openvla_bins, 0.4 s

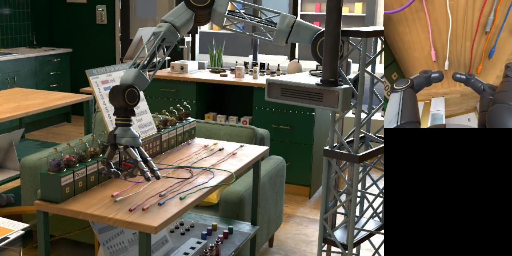R -238 170 2009, -3 100 2, 88 4 -48, 17, tips 0 -21 158, 30 124 157, 0 19 160, -30 125 157. Base. Camera 1569, 2 -98 -22

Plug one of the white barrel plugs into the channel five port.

127 133 123 128 125 129 28 128 128 128 128 128 128 128 128 128 128 128 128 128 128 128
